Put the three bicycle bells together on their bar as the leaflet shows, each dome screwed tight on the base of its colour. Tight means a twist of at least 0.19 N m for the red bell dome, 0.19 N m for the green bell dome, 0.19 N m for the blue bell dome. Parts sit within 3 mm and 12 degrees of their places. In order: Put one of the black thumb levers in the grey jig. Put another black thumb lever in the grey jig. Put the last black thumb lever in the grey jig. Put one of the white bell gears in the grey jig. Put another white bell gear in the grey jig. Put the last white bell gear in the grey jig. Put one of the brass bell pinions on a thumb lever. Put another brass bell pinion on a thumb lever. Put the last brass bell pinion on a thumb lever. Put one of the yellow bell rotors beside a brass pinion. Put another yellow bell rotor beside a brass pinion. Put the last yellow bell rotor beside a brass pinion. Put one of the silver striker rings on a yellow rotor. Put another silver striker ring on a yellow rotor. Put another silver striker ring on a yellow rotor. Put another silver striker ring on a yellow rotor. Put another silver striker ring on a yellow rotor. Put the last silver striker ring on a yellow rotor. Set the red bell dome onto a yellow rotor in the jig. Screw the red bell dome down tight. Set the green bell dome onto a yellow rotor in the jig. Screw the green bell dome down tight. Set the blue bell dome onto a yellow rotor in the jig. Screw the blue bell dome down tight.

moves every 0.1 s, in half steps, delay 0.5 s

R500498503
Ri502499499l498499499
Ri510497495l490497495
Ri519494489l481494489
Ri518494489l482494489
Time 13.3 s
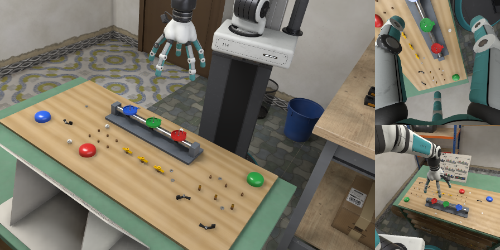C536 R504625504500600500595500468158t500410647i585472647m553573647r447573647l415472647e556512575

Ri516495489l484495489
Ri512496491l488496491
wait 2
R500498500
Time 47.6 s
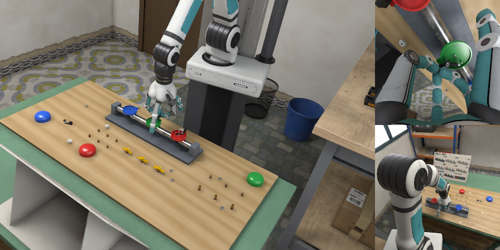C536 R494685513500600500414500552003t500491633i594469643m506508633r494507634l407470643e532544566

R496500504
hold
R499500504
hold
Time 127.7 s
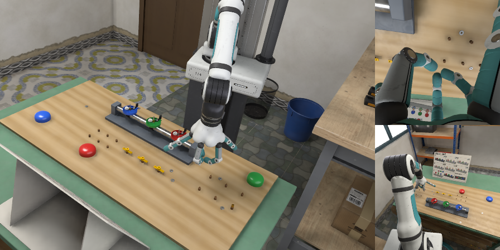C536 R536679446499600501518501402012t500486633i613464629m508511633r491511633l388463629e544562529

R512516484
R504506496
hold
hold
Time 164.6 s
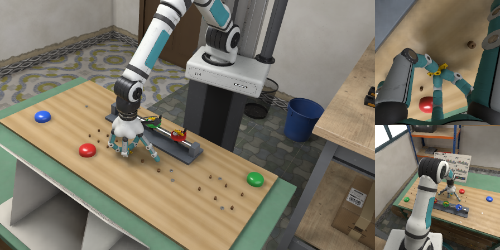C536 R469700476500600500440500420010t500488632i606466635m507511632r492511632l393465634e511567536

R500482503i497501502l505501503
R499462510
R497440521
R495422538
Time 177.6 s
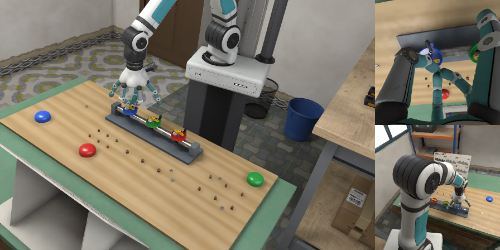C536 R467677519500600500491500400007t500489632i594470643m507509632r493510632l407469643e524545567

R500512500
R501508501
R501506501
R500502503
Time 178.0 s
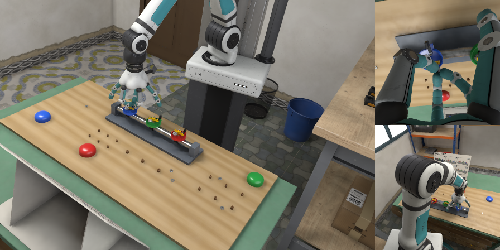C536 R467681518500600500491500400007t500489632i594470643m507509632r493510632l407469643e522546566

hold
R499498501
hold
R500500500
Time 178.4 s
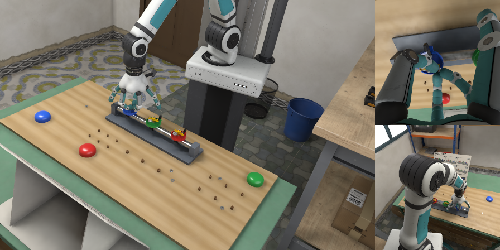C536 R467683518500600500491500400007t500489632i594470643m507509632r493510632l407469643e521547565

R501500499
R503498500
R503498503
hold
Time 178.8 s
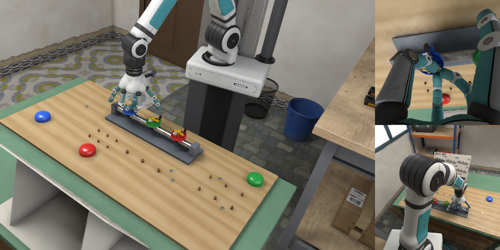C536 R467683518500600500491500400007t500489632i594470643m507509632r493510632l407469643e520547565

R502500504
R500500506
R499498504
R499498501t500502499
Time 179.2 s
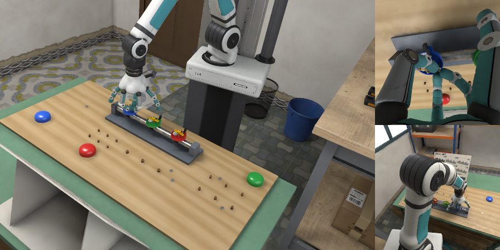C536 R467683518500600500491500400007t500489632i594470643m507509632r493510632l407469643e521547564

R497500500
R500500500
Rr502497498
hold
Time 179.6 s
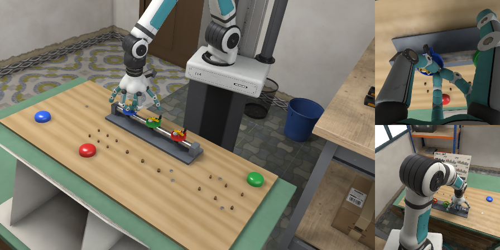C536 R467683519500600500491500400007t500489632i594470643m507509632r493510632l407469643e521547565

hold
R501500501
R503502503
hold
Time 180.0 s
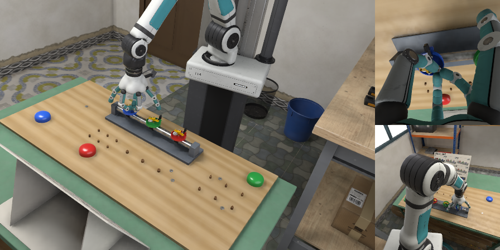C536 R467684518500600500491500400007t500489632i594470643m507509632r493509632l407469643e520547564

hold
hold
Rt500501499m499499499r501499499
Rt500500499m500499500r500499500
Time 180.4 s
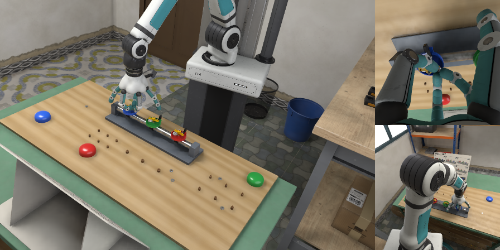C536 R467684518500600500491500400007t500489632i594470643m507509632r493509632l407469643e520547564

Rt500499500m500501500r500501500
Rm501501500r499501500
Rt500497501i502499499m501502500r499502500l498499499
Rt500497500i510497494m501502500r499502500l489497493
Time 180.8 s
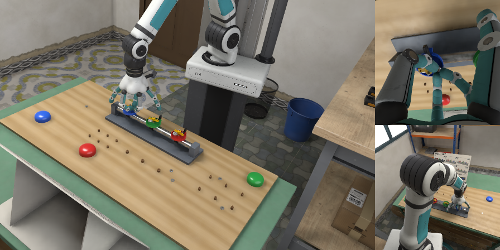C536 R467684519500600500491500400007t500489632i594470643m507509632r493509632l407469643e520547564

Ri512496492r499502500l487496492
Ri512496492l487496491
R500494503i509497493m500501500l490497492
R500488503i507498494l493498494
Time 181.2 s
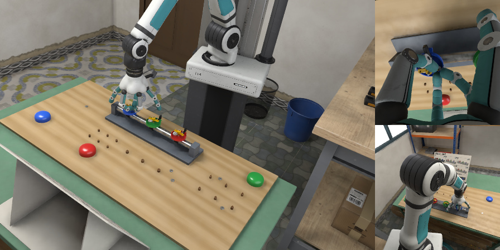C536 R467684519500600500491500400009t500488632i594470642m508510632r492510632l407469643e520547564

R497480503i505498496
R493476505
R478478510500502500500
R458488519
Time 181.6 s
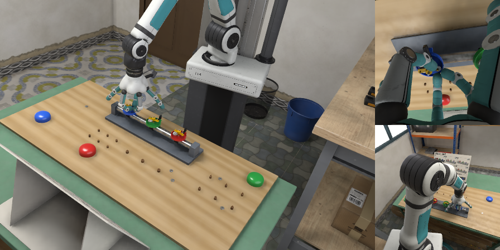C536 R467684519500600500491500400013t500485632i607465634m509511632r491512632l392465633e520547565

R435496527500502500500
R414500535500504500500
R399500543
R389502548501504501500
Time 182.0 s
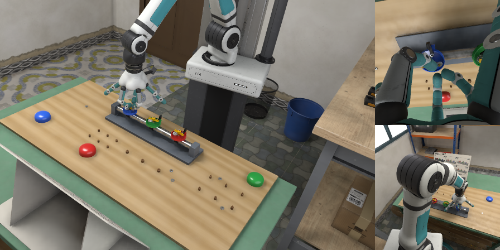C536 R465679520500600500491500400013t500485632i613463629m509512632r491512632l388464630e522546567

R386510548501504501500
R387524546501504501500
R399540543500504500500
R415552536499504501500
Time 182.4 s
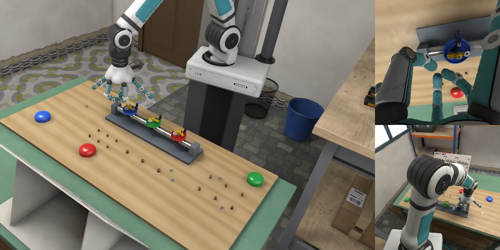C536 R448679527500600499488499401013t500485632i612463629m509512632r491512632l388464630e513549567

R439550528500504503500
R463536517
R482518508
R494506503
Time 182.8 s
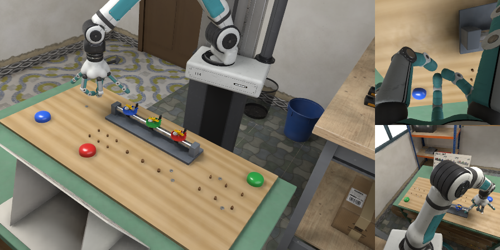C536 R424684536501600500486500401013t500485632i612463629m509512632r491512632l388464630e497558567

R501500501
hold
hold
hold
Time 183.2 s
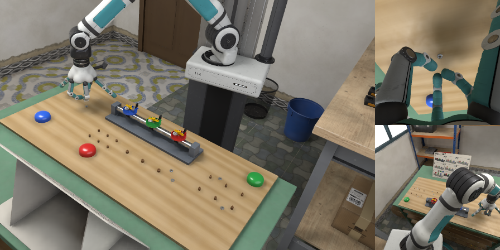C536 R414693541501600500484500401013t500485632i612463630m509512632r491512632l388464630e489566567

hold
hold
R503496500
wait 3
R504502501t500496500m502503500r498503500
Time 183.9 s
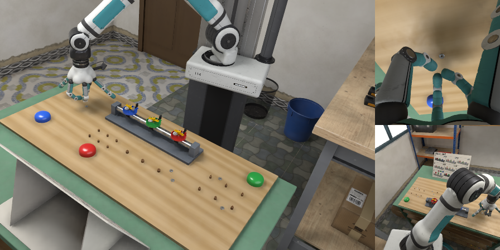C536 R414693541500600500484500401013t500485632i612463630m509512632r491512632l388464630e489566567

R507506501
R513512501
R514518499
R513524498
R508528500
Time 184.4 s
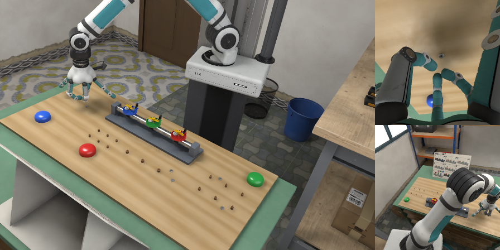C536 R414693540500600500484500401015t500485632i612463630m509512632r491512632l388464630e489566567

R506526500
R504522501
R501514501
R501508501
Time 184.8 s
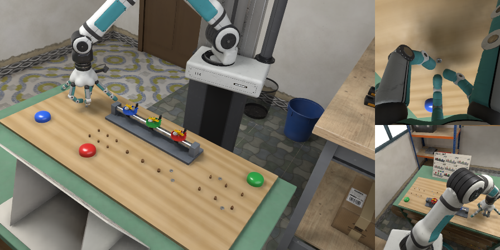C536 R417697540500600500484500401020t500482632i612463630m511515632r489515632l388464630e488566566

hold
hold
Rt500501501m499499501r501499501
Rt500504501m497497501r503496501
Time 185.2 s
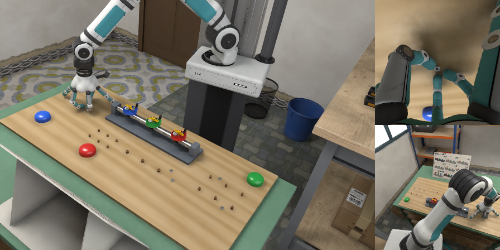C536 R417702540500600500484500401021t500482632i612463630m511515632r489515632l388464630e486569565

Rt500505500m497496500
Rt500505500m497496500r503496500
Rt500505500m497495500r503495500
Rt500505500m497496500r503496500
Rt500505500m497496500r503496500
Rt500501499m499499499r501499499
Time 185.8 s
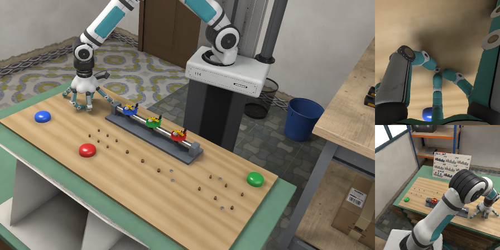C536 R417702540500600500484500401015t500485633i612463630m509513633r491512633l388464630e486569565

Rt500503496i498501501m498497496r502497496l503501502
Ri495502505m497497496r503496496l506502505
Ri494502505l506502505
Rt500503498i494502505m498498498r503497498l506502505
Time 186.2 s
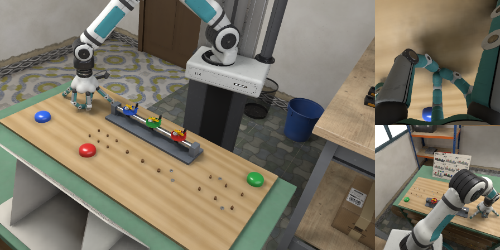C536 R417702540500600500484500401007t500489634i612463630m507509634r493510634l388464630e486569565

Ri494502505l506502505
Ri494502505l506502505
hold
R501500501
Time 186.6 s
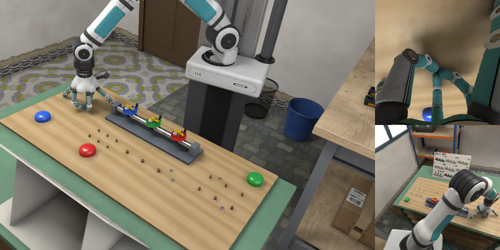C536 R417702540500600500484500401007t500489632i609465633m507509632r493509633l392465633e486569565

R501490501l506502505
R503476500
R508452500500504500500
R515430495500508500500r503497497l501500500
R533416487499518501500
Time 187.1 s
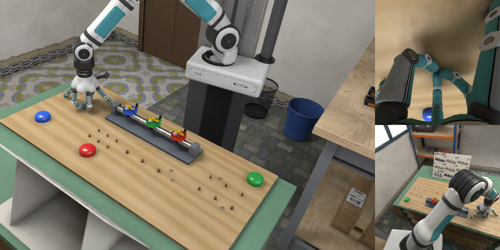C536 R417702540500600500484500401007t500489632i607466635m507509632r493509633l394466635e486569565

R556414480500532500500
R584428471500548500500l503501502
R603448461499560499500l505502503
R616472456499568499500
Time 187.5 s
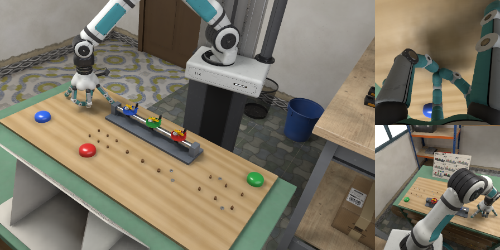C536 R418696540500600500482500402007t500489632i602467638m507509632r493509633l399468639e491564567

R618490456500570497500
R604498463500562497500l503501502
R584498471499550499500
R557500479499534499500
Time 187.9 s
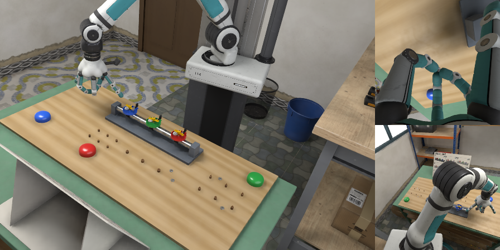C536 R432680534499600500456500410007t500489632i602467639m507509632r493509633l401468640e507552568

R535500488499520499500
R515500495
R504498498500502500500
R500498500501500499500
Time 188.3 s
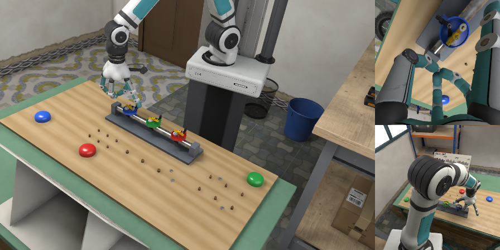C536 R454677525499600500420500441007t500489632i602467639m507509632r493509633l405469642e519547568

hold
R500500503
R500500503
R500504503
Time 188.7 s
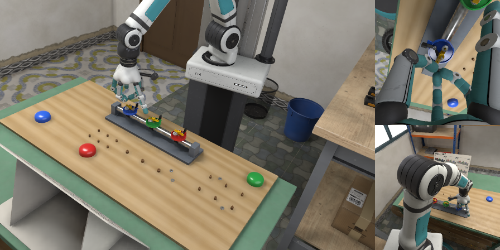C536 R461677523500600500412499452007t500489632i602467639m507509632r493509633l406470643e521546568

R499508501
R499514501
R501520501
R501518501
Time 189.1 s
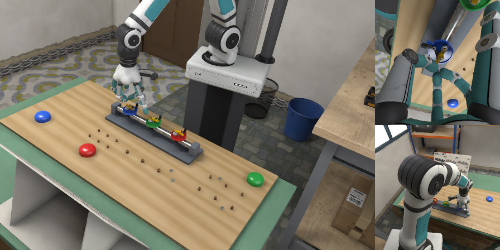C536 R461677523500600500412500452007t500489632i602467639m507509632r493509633l406470643e521546568

R501512501
R499506501
R500504503
R500502503
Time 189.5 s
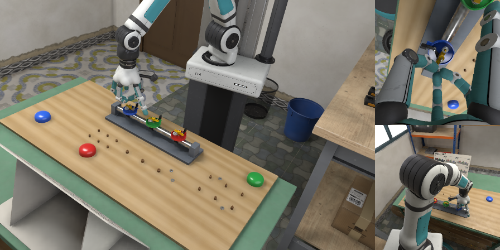C536 R461680523500600500412500452007t500489632i602467639m507509632r493509633l406470643e519547567

R500500503
hold
R500500500
R501500499
